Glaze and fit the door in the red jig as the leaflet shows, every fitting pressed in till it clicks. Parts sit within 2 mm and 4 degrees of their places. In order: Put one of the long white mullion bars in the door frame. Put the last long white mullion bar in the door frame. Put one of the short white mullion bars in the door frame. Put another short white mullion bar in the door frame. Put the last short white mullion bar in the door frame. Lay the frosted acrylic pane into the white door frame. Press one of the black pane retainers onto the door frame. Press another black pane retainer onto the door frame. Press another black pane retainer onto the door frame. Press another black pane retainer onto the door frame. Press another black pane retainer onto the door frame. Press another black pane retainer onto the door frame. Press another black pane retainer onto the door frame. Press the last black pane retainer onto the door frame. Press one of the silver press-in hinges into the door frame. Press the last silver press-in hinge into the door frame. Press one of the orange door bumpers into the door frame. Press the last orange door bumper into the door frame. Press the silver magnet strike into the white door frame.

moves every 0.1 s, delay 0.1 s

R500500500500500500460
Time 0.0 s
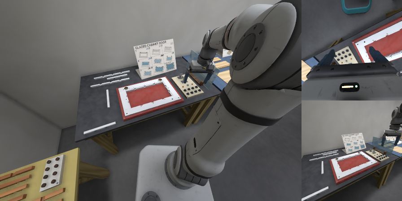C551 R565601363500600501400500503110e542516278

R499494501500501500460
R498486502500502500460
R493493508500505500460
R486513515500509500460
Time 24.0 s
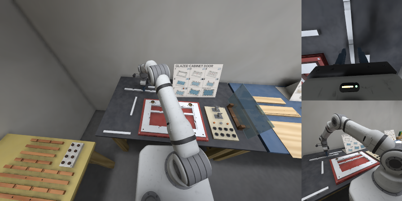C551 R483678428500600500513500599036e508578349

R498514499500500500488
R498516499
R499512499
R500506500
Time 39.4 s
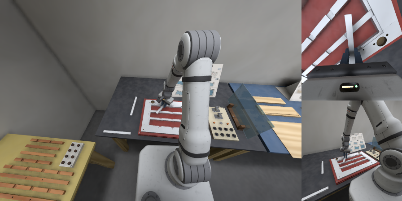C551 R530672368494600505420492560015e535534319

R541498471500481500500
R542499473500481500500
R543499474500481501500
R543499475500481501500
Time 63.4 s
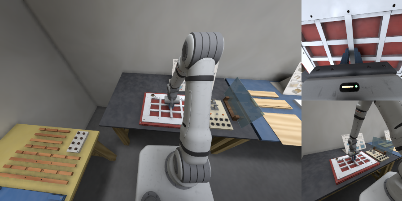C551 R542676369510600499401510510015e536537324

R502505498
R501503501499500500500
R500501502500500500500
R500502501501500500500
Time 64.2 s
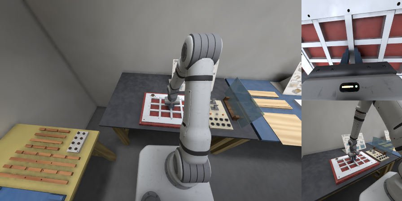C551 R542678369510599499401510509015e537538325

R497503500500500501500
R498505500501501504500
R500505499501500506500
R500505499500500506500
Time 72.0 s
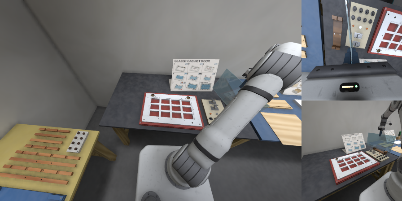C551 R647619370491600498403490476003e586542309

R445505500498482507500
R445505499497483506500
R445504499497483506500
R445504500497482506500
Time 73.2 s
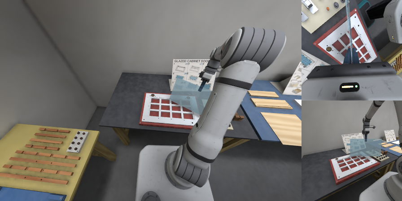C551 R579626370482593469451464420003e557531312

R448504499495483503500
R448504499494483502500
R449505499494483502500
R453505499494484502500
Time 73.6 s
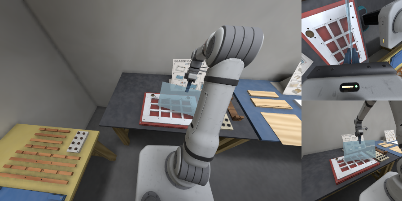C551 R557628370488590458474456414003e546532316

R459507499495486502500
R474512499496490501500
R488515500498494501500
R497510500
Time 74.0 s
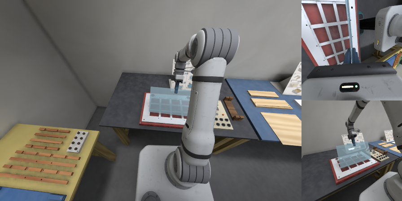C551 R542633370495587451490451414003e541534320

hold
R500500499499500500500
hold
hold
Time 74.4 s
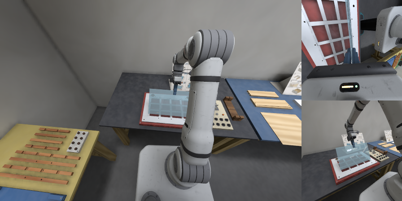C551 R542635370495587450492450414003e540535321

hold
R500501499
R500503498
R500504497
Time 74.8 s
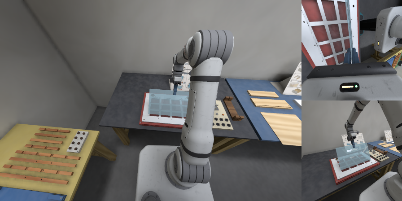C551 R542635369495587450492450414003e540535321

R500504497500500500500
R500504497
R500504497
R500504498
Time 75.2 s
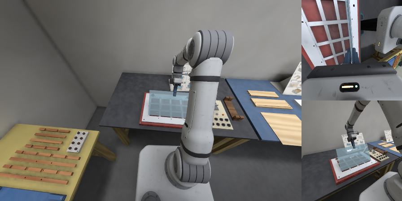C551 R542638368495587451492450414003e540535321

R500503498
R502501498
R503500498
R501500498
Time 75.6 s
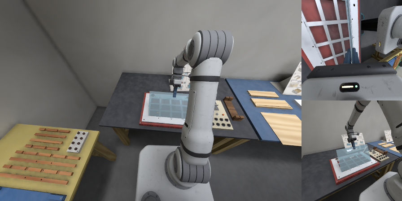C551 R542639368495587451492450414003e541535321

R498502498500499499500
R497502497
R498500496
R500500496
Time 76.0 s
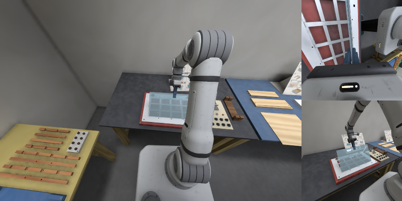C551 R542640367496587451492451413003e540535321

hold
hold
hold
R500499500
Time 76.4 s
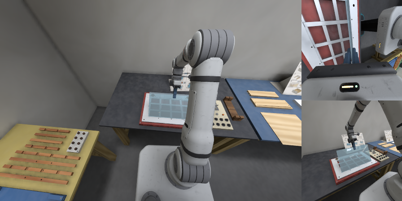C551 R542639366496587451492451413003e540534320

R500499500500500500500
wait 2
R500500499500500500510
R500500499500500500509
hold
R500500500
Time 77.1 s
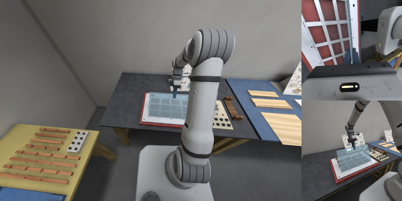C551 R542640366496587452492451413012e540534320

R500500501500500500540
R500499502500500500540
R500500504501500501540
R501504508502501501540
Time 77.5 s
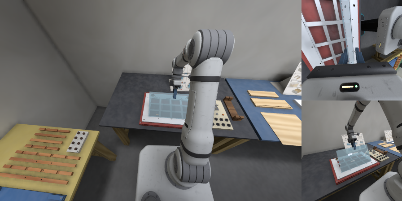C551 R542640367496588452492452413031e540535320

R501509512503501500538
R501515515504500499500
R501520516505499499500
R502524515505500500500
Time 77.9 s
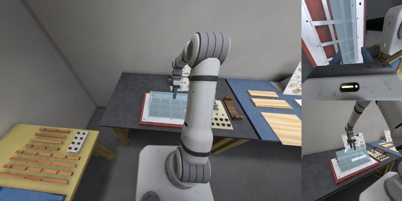C551 R542646373496590456491456410067e540538324

R502527515505500500500
R502530515505500500500
R501532515505500499500
R501532513505500499500
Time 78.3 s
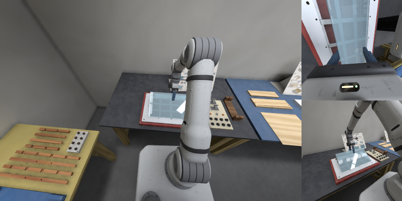C551 R543658380496593463491463408070e541544331

R501531510505500500500
R500527507504500500500
R500523505503500500500
R500518503503500499500
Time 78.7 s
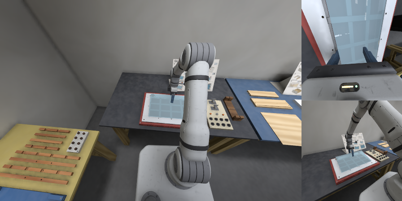C551 R543669384497595468491468406070e541549336

R500512502
R500505502
R500501503
R501499505
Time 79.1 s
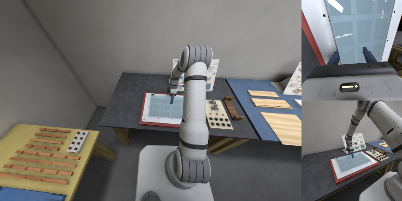C551 R543672385497595470491470405070e541551338

R501499505
R501499505
R500500504
hold
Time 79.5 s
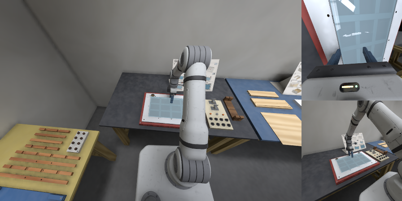C551 R544672387497595470491470405070e541553339

hold
R500499500
hold
R500497501
R500493501500500500460
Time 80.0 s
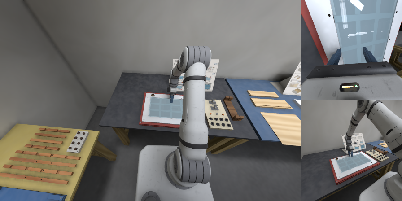C551 R544672388497595470491470405069e541552339

R502487500501501500460
R505482498501504500460
R513484492502509500500
R522493487502514500466
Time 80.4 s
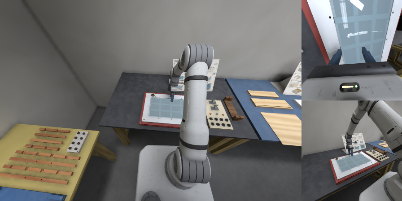C551 R545666387496596471487471405055e543548335

R528500483503517499500
R529502482503518499500
R529501482503518499500
R530502482503518498500
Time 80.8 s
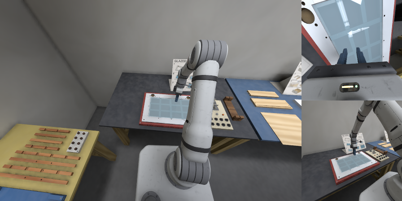C551 R556666380491597477464475410026e551544329

R530502483503519498500
R530502483503518498500
R530502483503518498500
R530502483503518497500
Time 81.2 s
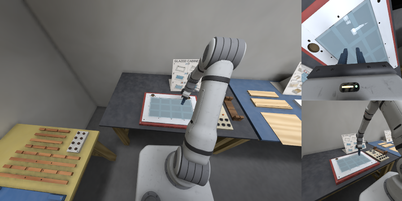C551 R569667373488598484441480422026e558540324

R530502482502518497500
R530502482502518497500
R530502482502518497500
R530502482502518497500
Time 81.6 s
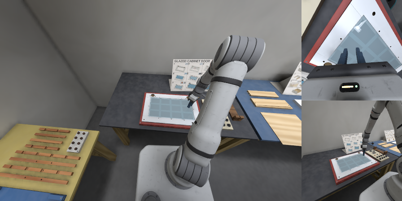C551 R582668366488599491422485440026e565538318

R531502483502518496500
R531502483501518496500
R530502482501518496500
R530502482501518497500
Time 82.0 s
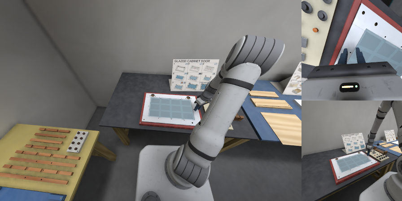C551 R595669358491600496408490462026e571537313

R531502482501518496500
R531502482500518496500
R531502482500518496500
R531503481500518496500
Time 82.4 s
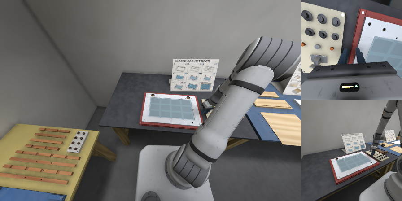C551 R608670351496600499401496488026e577537309

R527504484500516497500
R520506488500512498500
R512505493500507498500
hold
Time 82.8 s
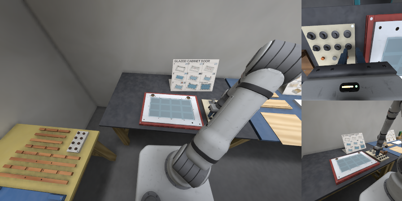C551 R618672345499600500400499508026e582538307

hold
hold
R500501500500500500497
R501506499500500500497
